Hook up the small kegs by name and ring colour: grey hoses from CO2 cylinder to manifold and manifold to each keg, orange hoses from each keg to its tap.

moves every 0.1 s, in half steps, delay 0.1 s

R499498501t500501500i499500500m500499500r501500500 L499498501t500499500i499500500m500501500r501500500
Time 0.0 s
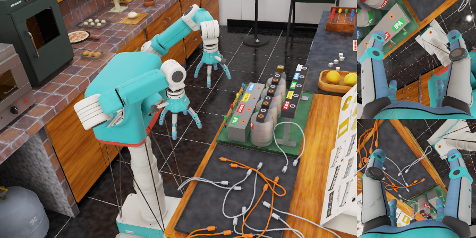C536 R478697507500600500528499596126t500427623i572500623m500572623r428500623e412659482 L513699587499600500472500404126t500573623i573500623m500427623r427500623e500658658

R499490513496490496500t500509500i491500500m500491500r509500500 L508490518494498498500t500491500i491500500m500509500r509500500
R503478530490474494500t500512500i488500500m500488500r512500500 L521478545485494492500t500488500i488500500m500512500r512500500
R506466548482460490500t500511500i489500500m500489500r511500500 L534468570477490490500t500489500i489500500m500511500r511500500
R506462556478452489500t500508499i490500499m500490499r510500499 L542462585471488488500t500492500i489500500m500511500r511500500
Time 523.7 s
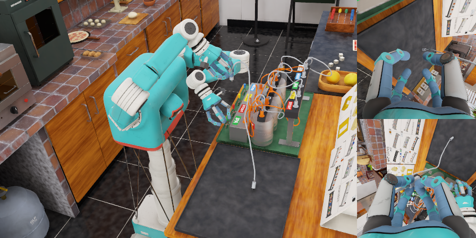C536 R525660523563576485461549578005t500485621i505500617m500504616r486500622e444650486 L519739557548570447586450511036t500525623i525500623m500475623r475500623e548709634

R497484503r532498474 L488504481500502497500
R499490501r532498474 L489504482499502499500
R497494500r532498474 L491502484499502499500
Rr532498474
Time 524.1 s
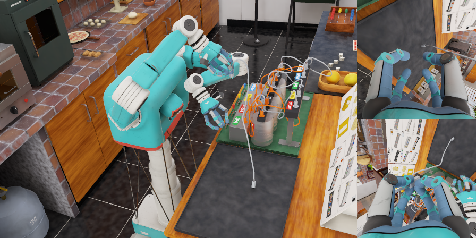C536 R525658523564576485461549578005t500485621i505500617m500504616r486500622e445649487 L517740553548570446586449510036t500525623i525500623m500475623r475500623e546710630

R499496501r532498474 L496498499
R499496501r532498474
Rr532498474
Rr532498474
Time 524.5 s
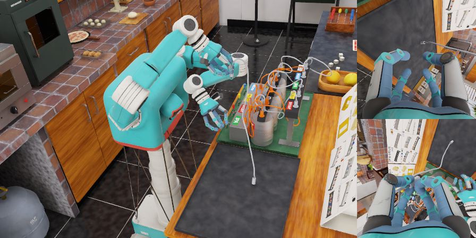C536 R525658523564576484461549578005t500485621i505500617m500504616r486500622e445649487 L517740553548569446586449510036t500525623i525500623m500475623r475500623e546710630

Rr532498474
Rr532498474
R499494501r532498474
R497492500r532498474
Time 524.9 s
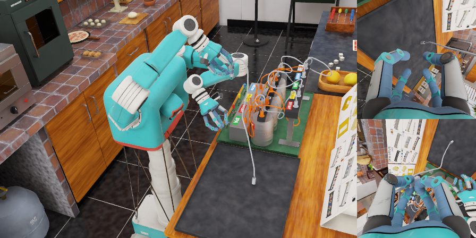C536 R525657523564576484461549578005t500485621i505500617m500504616r486500622e445649487 L517740553548569446586449510036t500525623i525500623m500475623r475500623e546710630

R497492500r532498474
R499492501r532498474
R499492501r532498474
R499492501r532498474
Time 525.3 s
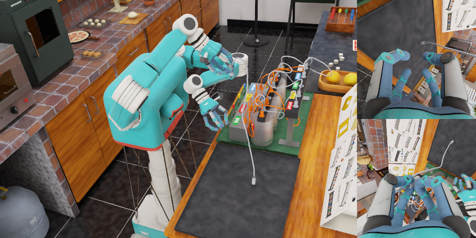C536 R525656523564576485461549578005t500485621i505500617m500504616r486500622e445649487 L517740553548569446586449510036t500525623i525500623m500475623r475500623e546710630

R497492500r532498474
Rr532498474
R497494503r532498474
R499494501r532498474
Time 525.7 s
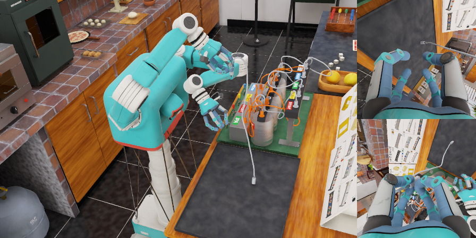C536 R525655523564576485461549578005t500485621i505500617m500504616r486500622e445649488 L517740553548569446586449510036t500525623i525500623m500475623r475500623e546710630

R499494501r532498474
R497494500r532498474
Rr532498474
Rr532497474
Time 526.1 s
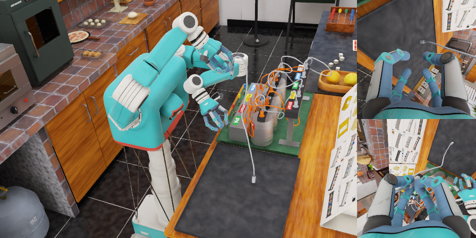C536 R525655523564576485461549578005t500485621i505500617m500504616r486500622e445649488 L517740553548569446586449510036t500525623i525500623m500475623r475500623e546710630

Rt501523484r532497474
Rt501523484r532497474
Rt501523484r532497474
Rt501523484r532497474
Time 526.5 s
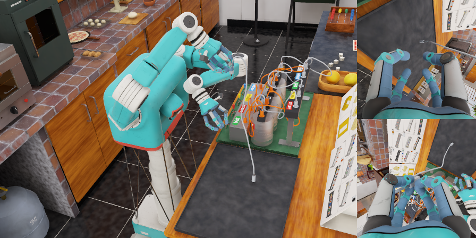C536 R525655523564576485461549578005t500485621i505500617m500504616r486500622e445649488 L517740553548569446586449510036t500525623i525500623m500475623r475500623e546710630

R499496501t501523484r532497474 L500498500
R499494501t501523484r532497474
R497490503t501523484r532497474 L500500500
R497486503t501523484r532497474 L501500499499500501500
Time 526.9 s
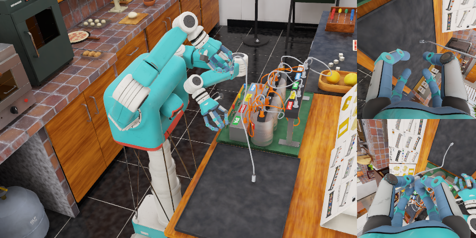C536 R525654523564576485461549578005t500485621i505500617m500504616r486500622e445648488 L517740553548569446586449510036t500525623i525500623m500475623r475500623e546710630

R496484504t501523484r532497474 L504500496497500500500
R496482507t501523484r532497474 L505502494497502500500
R498480509t501523484r532497474 L507506493496502502500
R496478510t501523484r532497474 L511508491495502503500
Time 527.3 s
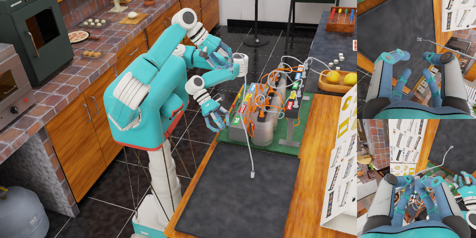C536 R524651524564576485461549578005t500485621i505500617m500504616r486500622e446647490 L519741551546569444586450510036t500525623i525500623m500475623r475500623e547711631

R495478512t501523484r532497474 L515510486493502502500
R495478514t501523484r532497474 L516512485493502502500
R494476516t501523484r532497474 L519512485492502503500
R495476517t501523484r532497474 L520514483492502503500
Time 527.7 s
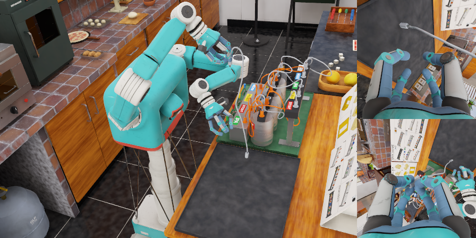C536 R524646527564576485461549578005t500485621i505500617m500504616r486500622e447645493 L522744548544567440588453512036t500525623i525500623m500475623r475500623e548715634

R495476517t501523484r532497474 L522516482492502503500
R494478519t501523484r532497474 L523516480490502505500e505518518
R493480517t501523484r532497474 L522516482490502505500e505518518
R494482516t501523484r532497474 L520514480490502502500e502520513
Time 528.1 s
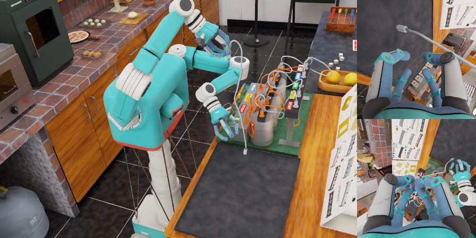C536 R523642531564576485461549578005t500485621i505500617m500504616r486500622e448643497 L527748543541564434589457514036t500525623i525500623m500475623r475500623e548719637

R495482514t501523484r532497474 L519514482492502503500e501520511
R495484514t501523484r532497474 L519512485492502503500
R495490514t501523484r532497474 L516512488495502503500
R495494512t501523484r532497474 L512510489495502503500
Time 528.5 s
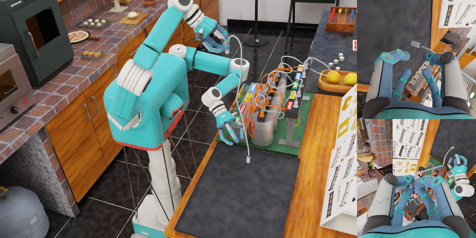C536 R522640534564576485460549578005t500485621i505500617m500504616r486500622e448641500 L532752539538561430591460514036t500525623i525500623m500475623r475500623e548723639

R496496507t501523484r532497474 L508506491496502502500
R498496506t501523484r532496474 L505504494497502500500
R496496504t501523484r532496474 L504502496
R496496504t501523484r532496474 L503500497497500500500
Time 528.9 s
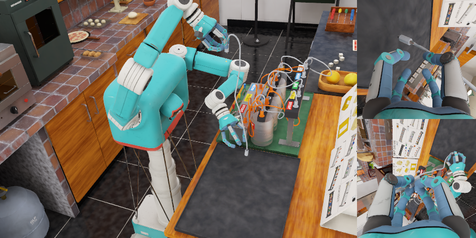C536 R522639535564576485460549578005t500485621i505500617m500504616r486500622e448641500 L533753538536560428591462514036t500525623i525500623m500475623r475500623e548725640

Rt501523484r532496474
Rt501523484r532496474
Rt501523484r532496474
Rt501523484r532496474
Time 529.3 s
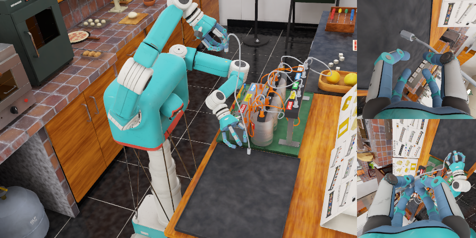C536 R522639535564576485461549578005t500485621i505500617m500504616r486500622e448641501 L534753537536559428591462515036t500525623i525500623m500475623r475500623e548726640

Rt501523484r532496474
Rt501523484r532496474
Rt501523484r532496474
Rt501523484r532496474
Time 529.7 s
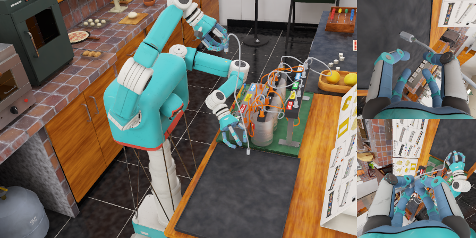C536 R522639535564576485461549578005t500485621i505500617m500504616r486500622e448641501 L534753537536559428591462515036t500525623i525500623m500475623r475500623e548726640

Rt501523484r532496474
Rt501523484r532496474
Rt501523484r532496474
Rt501523484r532496474
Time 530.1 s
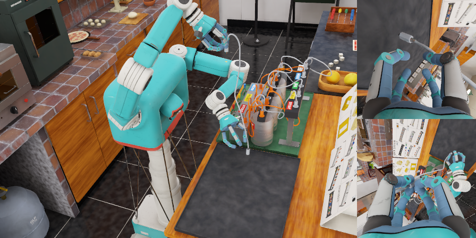C536 R522639535564576485460549578005t500485621i505500617m500504616r486500622e448641501 L534753537536559428591462515036t500525623i525500623m500475623r475500623e548726640

Rt501523484r532496474
Rt501523484r532496474
Rt501523484r532496474
Rt501523484r532496474
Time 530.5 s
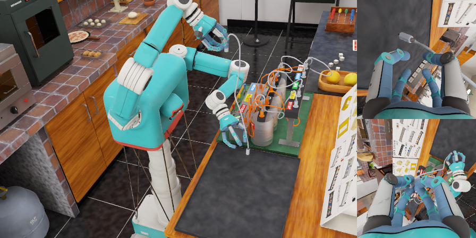C536 R522639535564576485461549578005t500485621i505500617m500504616r486500622e448641501 L534753537536559428591462515036t500525623i525500623m500475623r475500623e548726640

Rt501523484r532496474
Rt501523484r531496474
Rt501523484r531496475
Rt501523484r531496475
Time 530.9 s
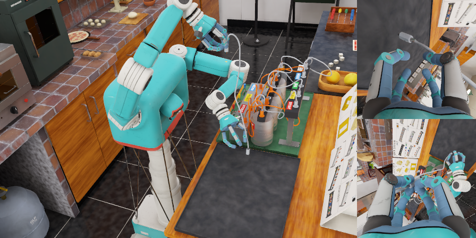C536 R522639535564576485461549578005t500486621i505500617m500504616r486500622e448641501 L534753537536559428591462515036t500525623i525500623m500475623r475500623e548726640

Rt501523484r531496475
Rt501523484r531496475 L494498510
Rt501523484r531496475 L485498529501498501500
Rt501523484r531496475 L481500537504494501500
Rt501523484r531496475 L483502531506490502500
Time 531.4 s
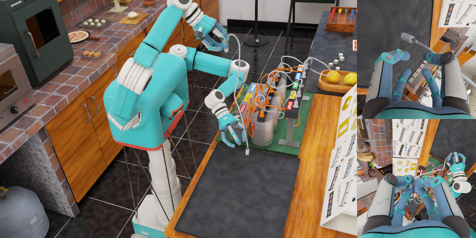C536 R522639535564576485460549578005t500486621i505500617m500504616r486500622e448641501 L532754541537560429591462515036t500525623i525500623m500475623r475500623e549726642

Rt501523484r531496475 L488506519510484504500e496490480
Rt501523484r531496475 L494510510516476503500
Rt501523484r531496475 L499512501519470503500
Rt501523484r531496475 L501512493519468503500
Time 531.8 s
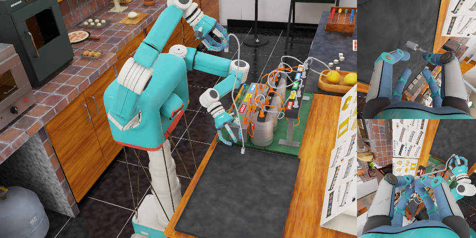C536 R522639535564576485460549578005t500486621i505500617m500504616r486500622e448641501 L530756545545567441589462525036t500525623i525500623m500475623r475500623e547725635

Rt501523484r531496475 L504510490517470502500
Rt501523484r531496475 L505510488514474502500
Rt501523484r531496475 L504508490511480502500
Rt501523484r531496475 L502504491507486501500
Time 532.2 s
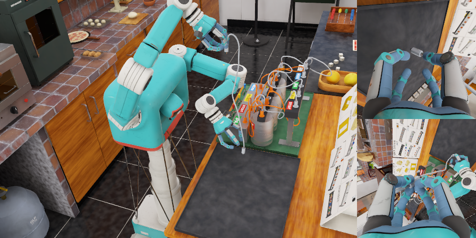C536 R522639535564576485461549578005t500486621i505500617m500504616r486500622e448641501 L532759544554573459583460538036t500525623i525500623m500475623r475500623e543724627

Rt501523484r531496475 L501500496503492500500
Rt501523484r531495475
Rt501523484r531495475
Rt501523484r531495475
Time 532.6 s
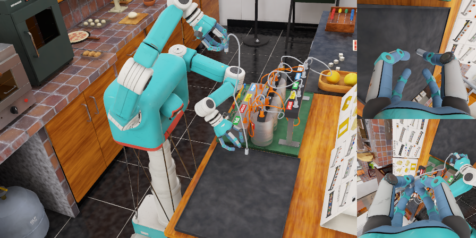C536 R522639535564576485460549578005t500486621i505500617m500504616r486500622e448641501 L532760543557575465581458542036t500525623i525500623m500475623r475500623e540724623

Rt501523484r531495475
Rt501523484r531495475
Rt501523484r531495475
Rt501523484r531495475
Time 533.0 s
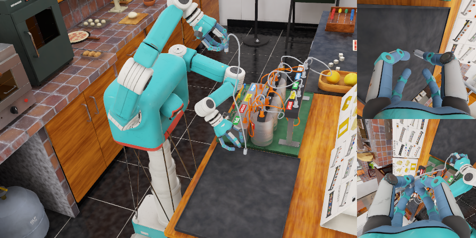C536 R522639535564576485460549578005t500486621i505500617m500504616r486500622e448641501 L532760543557575465581458542036t500525623i525500623m500475623r475500623e541724623

Rt501523483r531495475
Rt501523483r531495475
Rt501523483r531495475 L500500500
Rt501523483r531495475 L505510497
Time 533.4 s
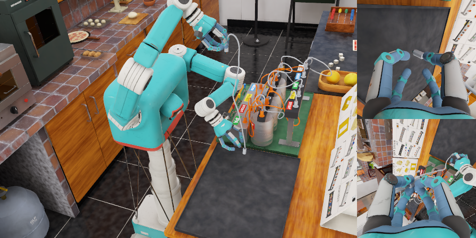C536 R522639535564576485461549578005t500486621i505500617m500504616r486500622e448641501 L532760543557575465581459542036t500525623i525500623m500475623r475500623e541724623

Rt501523484r531495475 L511520494
Rt501523484r531495475 L515524492
Rt501523483r531495475 L518524492
Rt501523483r531495475 L514516494
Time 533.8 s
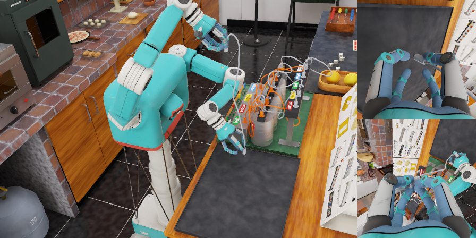C536 R522639535564576485461549578005t500485621i505500617m500504616r486500622e448641501 L535765541557575465581459542036t500525623i525500623m500475623r475500623e540726624

Rt501523483r531495475 L510504495
Rt501523483r531495475
Rt501523483r531495475
Rt501523483r531495475
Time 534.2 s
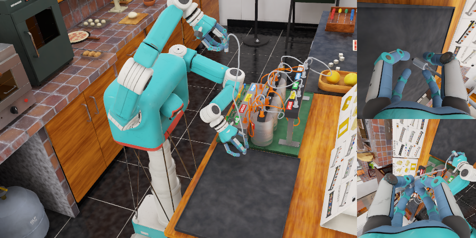C536 R522639535564576485461549578005t500486621i505500617m500504616r486500622e448641501 L537766540557575465581459542036t500525623i525500623m500475623r475500623e540727624

Rt501523483r531495475
Rt501523483r531495475 Lt500496500i496500500m500504500r503500500
Rt501523483r531495475 Lt500489500i488500500m500512500r511500500
Rt501523483r531495475 Lt500489500
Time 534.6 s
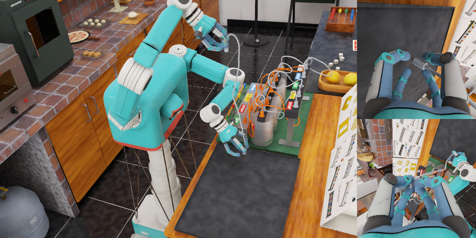C536 R522639535564576485460549578005t500486621i505500617m500504616r486500622e448641501 L537766540557575465581459542029t500521623i522500623m500479623r478500623e540727624

Rt501523483r531495475 Lt500494500m500506500
Rt501523483r531495475 Lt500490495i485500492m500515492r515500492
Rt501523483r531495475 Lt500478484i470500476m500530476r533500475
Rt501523483r531495475 Lt500470474i464500462m500537461r541500459
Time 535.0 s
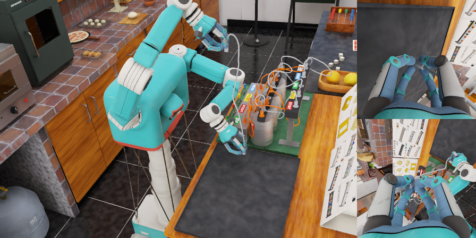C536 R522639535564576485461549578005t500486621i505500617m500504616r486500622e448641501 L537766540557575465581459542007t500514622i506500618m500493618r484500622e540727624

Rt501523483r531495475 Li471500470m500530468r540500461
Rt501523483r531495475 Lt500471474i471500469m500531467r541500458
Rt501523483r531495475 Lt500475481i475500477m500527476r537500467
Rt501523483r531495475 Lt500479485i480500483m500522482r533500474
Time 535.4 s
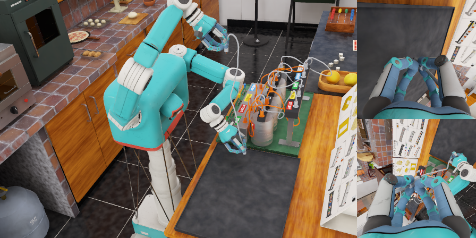C536 R522639535564576485461549578005t500486621i505500617m500504616r486500622e448641501 L537766540557575465581459542005t500513621i504500616m500494617r484500622e540727624

Rt501523483r531495475
Rt501523483r531495475
Rt501523483r531495475
Rt501523483r531495475
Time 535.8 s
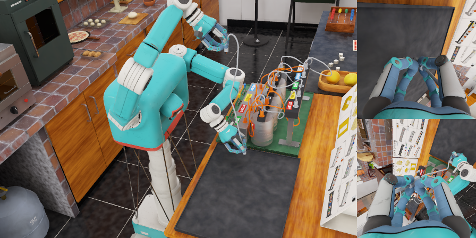C536 R522639535564576485461549578005t500486621i505500617m500504616r486500622e448641501 L537766540557575465581459542006t500513621i504500616m500494617r484500622e540727624

Rt501523483r531495475
Rt501523483r531495475
Rt501523483r531495475
Rt501523483r531495475
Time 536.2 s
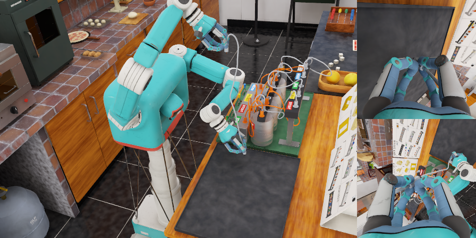C536 R522639535564576485461549578005t500486621i505500617m500504616r486500622e448641501 L537766540557575465581459542006t500513621i504500616m500494617r484500622e540727624

R500502500t501524483r531495475 L499492501
R513522501500504500500t501524483r531495475 L495470503
R530546500500510500500t501524483r531495475 L490446505
R544568502501512501500t501524483r531495475e522512496 L489420506
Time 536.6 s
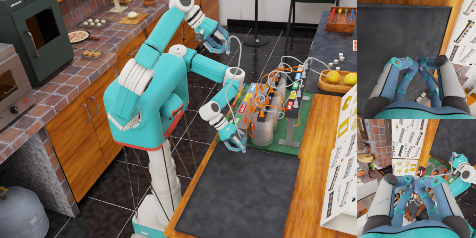C536 R525645535563576482463549579005t500486621i505500617m500504616r486500622e450642500 L536760541557575465581459542006t500513621i504500616m500494617r484500622e541724624

R552580501501514501500t501524483r531495475 L491402513
R557588499501516501500t501524483r531495475 L509404532501500501500e523432523
R558590501503518500500t501524483r530495475 L530412553e534422549
R560592502501518499500t501524483r530495476 L542412558501498501500t500479486r533499473e532432558
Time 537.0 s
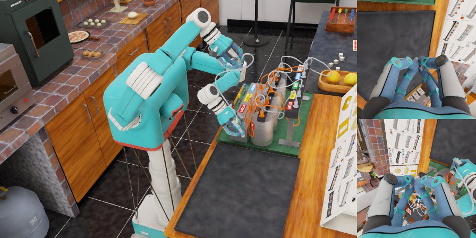C536 R538664535560577476473547584005t500486621i505500617m500504616r486500622e458646500 L539740547556575465581459542006t500513621i504500616m500494617r484500622e545710628

R558592501500516500500t501524483r530495476 L542410556503498503500e523448552
R557590499500516500500t501524483r531495476 L541406553e517436556
R558590498501518499500t501524483r531494476 L544414555504500501500e514430560
R558590501501518499500t501524483r531494476 L556436566e516460573
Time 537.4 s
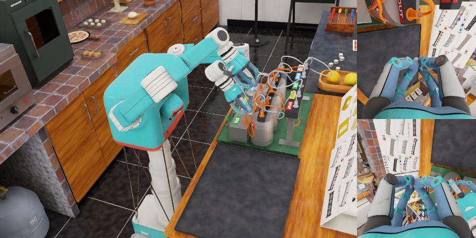C536 R552685534556577469484547587005t500486621i505500617m500504616r486500622e469653503 L548721559555577467581459541006t500513621i504500616m500494617r484500622e550696641

R558590501501516499500t501524483r530494476 L568464577503498503500e518490585
R561592501501516499500t501524483r530494476 L576486583504498504500e515504591
R558590501500516497500t501524483r530494476 L577494582506498502500e510504592
R552582501500516497500t501524483r530494476 L578496580506498502500e504506586
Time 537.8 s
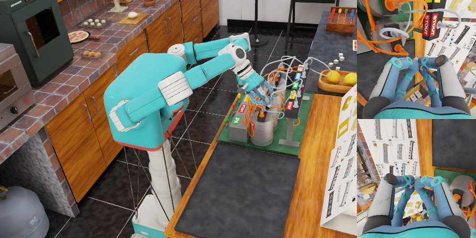C536 R565706534552576462496547588005t500486621i505500617m500504616r486500622e481662509 L565717577554579470582460541006t500513621i504500616m500494617r484500622e553695661

R548574500500514497500t501524483r530494476 L581496580506498502500
R538560499500512497500t501524483r530494476 L584494577506498502500
R527542500500508497500t501524483r530494476 L585484573506498502500
R513520501t501524483r530494476 L583468566507498504500
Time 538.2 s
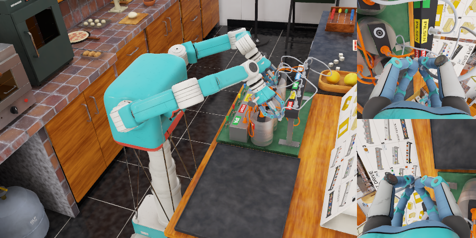C536 R574719534550576458505547588005t500486621i505500617m500504616r486500622e488670514 L581716591552581473582460541006t500513621i504500616m500494617r484500622e552697673

Rt501524483r530494476 L584458556506498505500r534499472
R497496500500500500500t501524483r530494476 L591466546506496505500
R497496500t501524483r530494476 L594484538507496504500
Rt501524483r530494476 L575524521507498504500t500478484i478500480m500524479r535499469
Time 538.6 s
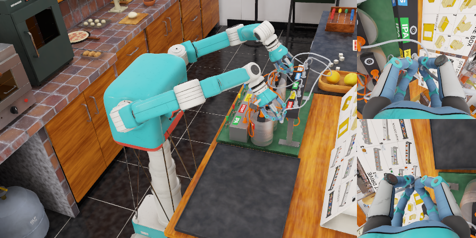C536 R575720534550576457505546588005t500486621i505500617m500504616r486500622e490672516 L602709603549584478583462541006t500513621i504500616m500494617r484500622e551694678

Rt501524483r530494476 L546558506t500475481i475500476m500527475r538499464
Rt501524483r530494476 L523562501t500473479i473500473m500529472r539499461
Rt501524483r530494476 L508546499r539499461
Rt501524483r530494476 L501522499r539499461
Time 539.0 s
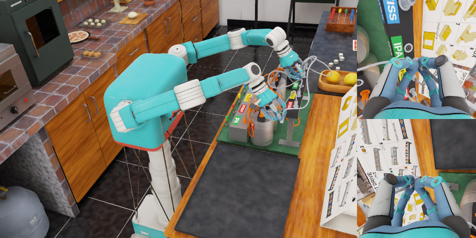C536 R575720534550576457505546588005t500486621i505500617m500504616r486500622e489672516 L611722605548585480583462540005t500513621i504500616m500494617r485500622e552699676

Rt501524483r530494476 L499504499t500471477i472500473m500530471r540500462
Rt501524483r530494476 Lt500475482i477500480m500525478r536500470
Rt501524483r530494476 Lt500477484i478500482m500524481r534500473
Rt501524483r530494476
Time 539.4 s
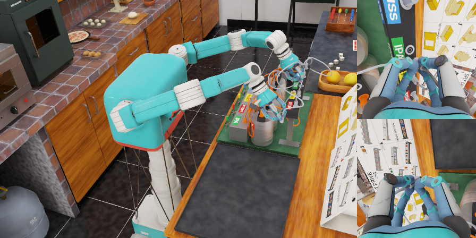C536 R575720534550576457505546588005t500486621i505500617m500504616r486500622e489672516 L612723604548585480583462540005t500513621i504500616m500494617r484500622e552700676

Rt501524483r530494476
Rt501524483r530494476
Rt501524483r530494476 L494496500
Rt501524483r530494476
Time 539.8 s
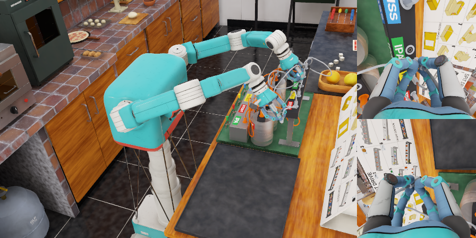C536 R575720534550576457505546588005t500486621i505500617m500504616r486500622e489672516 L611723604549585480583462540005t500513621i504500617m500494617r484500622e552700676

Rt501524483r530494476
Rt502524483r530494476 L499496501
Rt502524483r530494476
Rt502524483r530494476 L503502505
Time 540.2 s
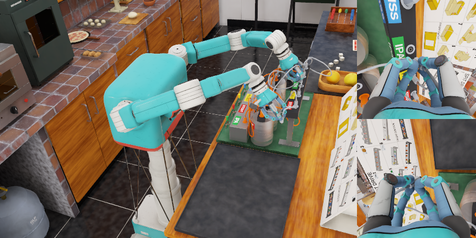C536 R575720534550576457505546588005t500486621i505500617m500504616r486500622e489672516 L611723604548585480583462540005t500513621i504500617m500494617r484500622e552700676

Rt502524483r530494476 L509510514
Rt502524483r530494476 L511516515
Rt502524483r530494476 L506514511
Rt502524483r530494476 L500510506
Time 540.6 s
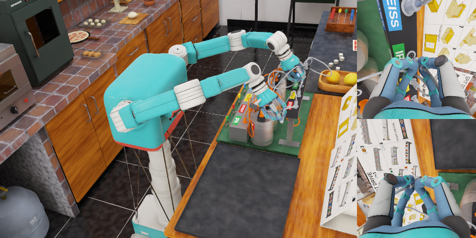C536 R575720534550576457505547588005t500486621i505500617m500504616r486500622e489672516 L613726606548585480583462540005t500513621i504500617m500494617r484500622e552701677

Rt502524483r530494476 L499508501
Rt502524483r530494476 L499508501
Rt502524483r530494476 L497510500
Rt502524483r530494476 L499512501501500501500t500475482i476500479m500526478r536500470
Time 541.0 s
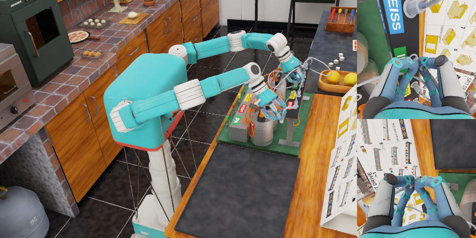C536 R575720534550576457505546588005t500486621i505500617m500504616r486500622e489672516 L614728607549585480583462540005t500513621i504500617m500494617r484500622e552702678

Rt502524483r530494476 L500516503t500472478i473500474m500529472r539500464
Rt502524483r530494476 L501518501t500470474i471500469m500532467r542500458
Rt502524483r530494476 L501518501t500469473i469500467m500533465r542500456
Rt502524483r530494476 L501518501
